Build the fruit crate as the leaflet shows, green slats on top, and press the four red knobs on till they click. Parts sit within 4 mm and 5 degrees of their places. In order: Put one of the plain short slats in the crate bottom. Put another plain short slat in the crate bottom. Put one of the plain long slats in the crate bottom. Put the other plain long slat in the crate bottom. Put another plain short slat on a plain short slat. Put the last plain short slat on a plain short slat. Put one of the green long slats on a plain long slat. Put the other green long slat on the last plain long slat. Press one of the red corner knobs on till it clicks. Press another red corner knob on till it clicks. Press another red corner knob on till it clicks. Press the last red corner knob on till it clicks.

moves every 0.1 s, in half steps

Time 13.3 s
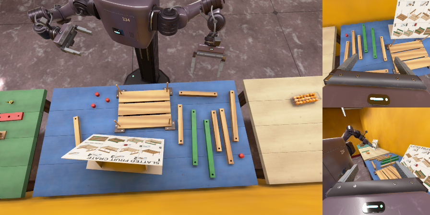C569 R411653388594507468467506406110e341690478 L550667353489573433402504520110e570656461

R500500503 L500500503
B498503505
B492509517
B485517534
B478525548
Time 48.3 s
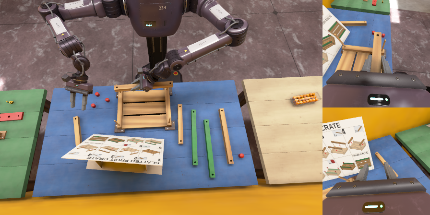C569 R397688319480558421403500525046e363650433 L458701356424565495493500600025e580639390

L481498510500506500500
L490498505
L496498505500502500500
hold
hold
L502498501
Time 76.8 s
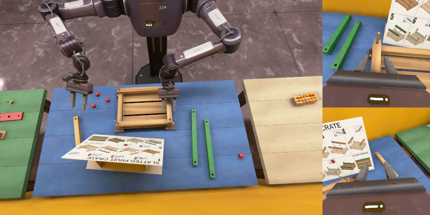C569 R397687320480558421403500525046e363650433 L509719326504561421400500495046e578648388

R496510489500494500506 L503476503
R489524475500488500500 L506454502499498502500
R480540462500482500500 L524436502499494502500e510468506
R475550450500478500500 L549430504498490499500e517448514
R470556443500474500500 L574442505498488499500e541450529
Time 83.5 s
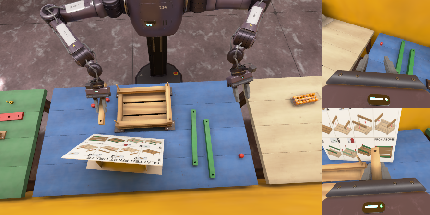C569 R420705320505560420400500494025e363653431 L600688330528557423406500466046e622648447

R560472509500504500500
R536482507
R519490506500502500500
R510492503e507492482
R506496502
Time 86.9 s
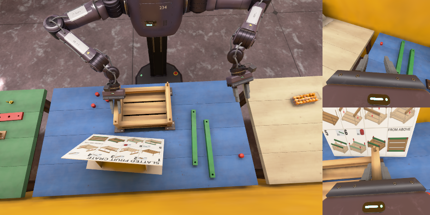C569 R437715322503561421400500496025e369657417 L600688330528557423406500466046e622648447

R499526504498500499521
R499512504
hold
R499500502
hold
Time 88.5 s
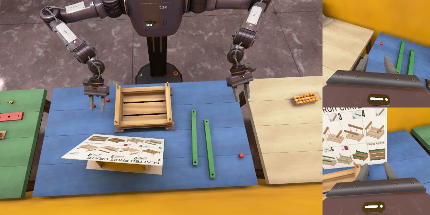C569 R416699321491559419401500510046e364653428 L600688330528557423406500466046e622648447

R416448497497518500500
R424450496499516502500
R442462498500512500500
R459474499500508500500
R479486500499506502500
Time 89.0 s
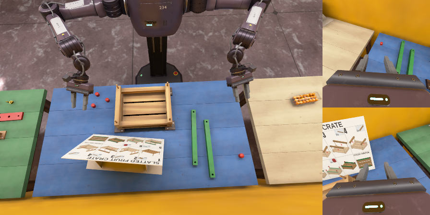C569 R398688319481558421403500523046e363651433 L600688330528557423406500466046e622648447

hold
R502498501
hold
B500500499
B497503492
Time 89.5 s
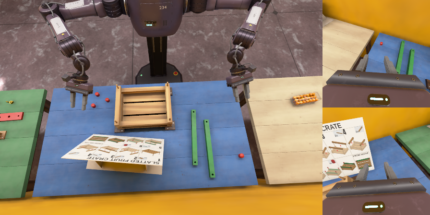C569 R397687320480557421403500525046e363651433 L599688330528557423406500466046e622648447

B492508478
B488514461
B484519448
B481523439
B479525434
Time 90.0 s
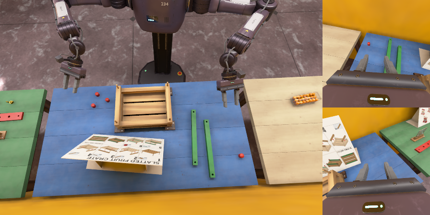C569 R380687348465557426409500542046e366651461 L581687321513557419401500484046e625648434

B479526432
B480524435
B482522441
B485518452
B489513465
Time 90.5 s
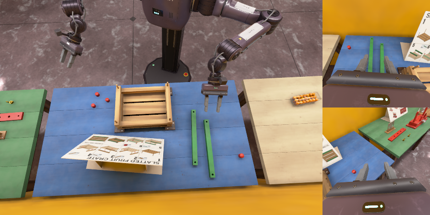C569 R368687385450557435421499561046e380651501 L558688315495557418400500506046e625648414

B494506481
hold
hold
R497500503
hold
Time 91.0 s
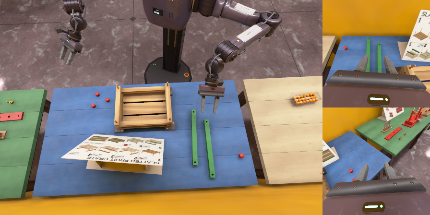C569 R366687388449558436422500562046e382651506 L555688314494557418400500508046e625648411

hold
hold
hold
hold
hold
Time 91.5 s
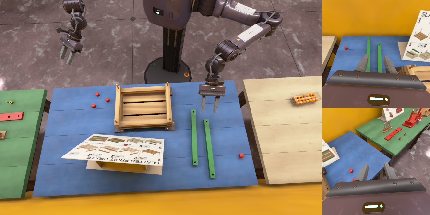C569 R367687388449557436422499562046e382651506 L556688314493557418400500508046e625648412

hold
L506510487500500500506
L510524467500498500500
L513540448500496500500
L516550432500496500500
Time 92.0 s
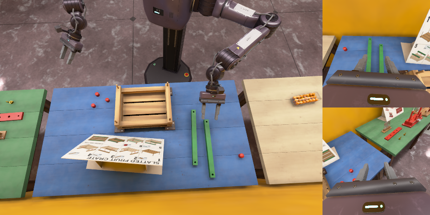C569 R367687388449557436422499562046e383651506 L558695305495558418400500506052e623648409

L519554425500496500500
L521556423499496502500
L521556423497496500500
L521558423498494499500
L518558423e446506446
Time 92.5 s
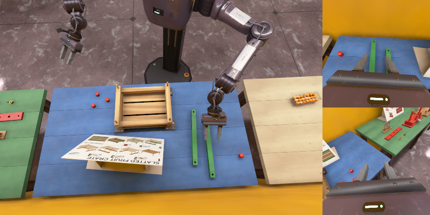C569 R367687388449557436422499562046e383651506 L563711283499558418400500501052e614650397

L516558425500496500500
L516560432
L513564448499496502500
L507554470
L503538487
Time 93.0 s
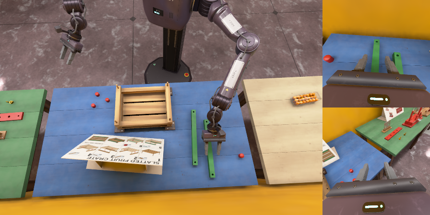C569 R367687388449557436422499562046e383651506 L566727268501558418400500498052e600655387

L503520497
L502508501
hold
hold
hold
L500510500
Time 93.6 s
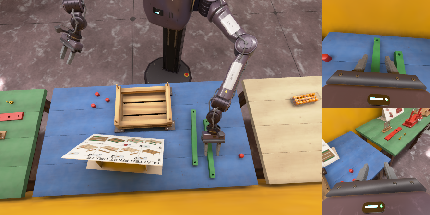C569 R367687388449557436422499562046e383651506 L566730267501557418400500498052e598657386

L500520497
L500524497498502499500
L500522497
L500522497500500500500
L501518498
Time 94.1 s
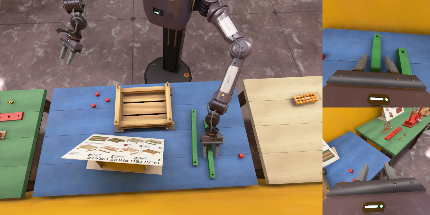C569 R367687388449557436422499562046e383651506 L566736266501557418400500499052e594661385

L502510501
hold
hold
L500496503500500500460
L500496503500500500460
L499498502500500500460
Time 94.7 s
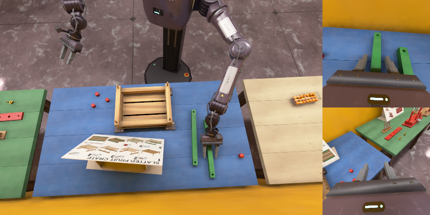C569 R367687388449557436422499562046e383651506 L566738266501557418400500499052e594661384

hold
L500498503500500500460
L503498503500500500469
hold
hold
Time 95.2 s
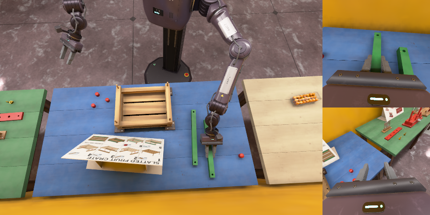C569 R367687388449557436422499562046e383651506 L566738266501557418400500499025e594661384

hold
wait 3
L499476504
L494454508500502500500
L480434520500512500500
L466424537500524500500
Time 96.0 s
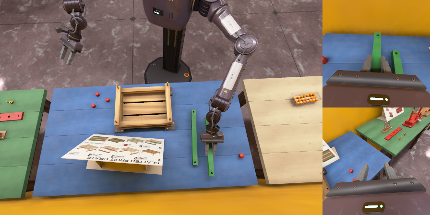C569 R367687388449557436422499562046e383651506 L563727268496557418400500505025e598657386

L455422551500530500500
L448426555500534500500
L444428557500536500500e536472525
L441428557500536500500e529470525
L437434556500536500500e523480522
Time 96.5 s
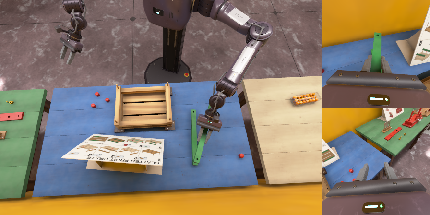C569 R367687388449557436422500562046e383651506 L548707283470557423407501537025e611648395

L432442555502536501500
L426452553503538500500
L420458551500538500500
L413470547500536500500
L407480545500536500500
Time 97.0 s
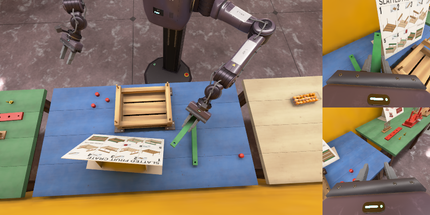C569 R367687388449557436422499562046e383651506 L528697296448557437423500564025e613646397

L401490542500536500500e466488472
L400496538500536500500e456486465
L399498533500536500500
L399500527500536500500
L398502518500536500500
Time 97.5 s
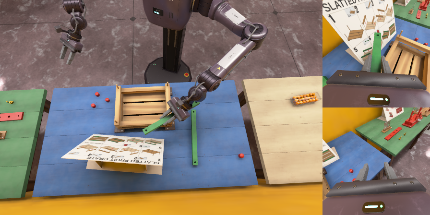C569 R367687388449557436422499562046e383651506 L497697305428558461453501588025e601643388

L399504511500536500500
L398506506500536500500
L401508500500534500500
L405506495500532500500
L413508494500530500500
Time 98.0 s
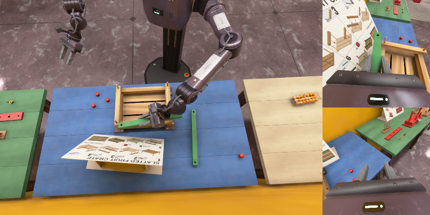C569 R367687388449557436422499562046e383651506 L471699305420558485482500598025e575644378

L437504497499522502500
L464500499499512502500
L484498500500506500500
L494498500500504500500
L499500502
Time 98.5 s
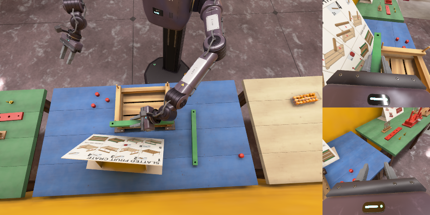C569 R367687388449557436422500562046e383651507 L460700304418558496495500600025e559647376

L500500503
L502498501
hold
hold
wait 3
L506498502
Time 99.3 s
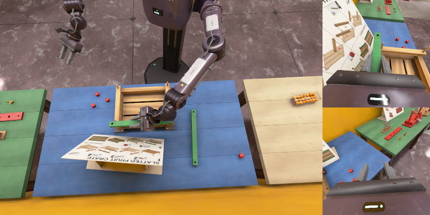C569 R366687388449557436422500562046e383651507 L460700304418558496495500600025e558647376

hold
hold
hold
L504498514
L505500525
L505500528500502500500
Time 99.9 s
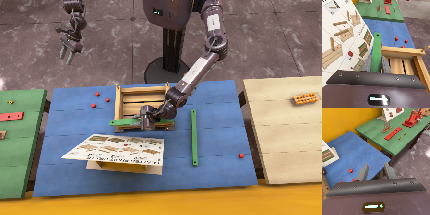C569 R366687388449557436422500562046e383651507 L460700306418558495495500600025e561646376

L504500527
L503504521
L504508514
L504510508
L502510504
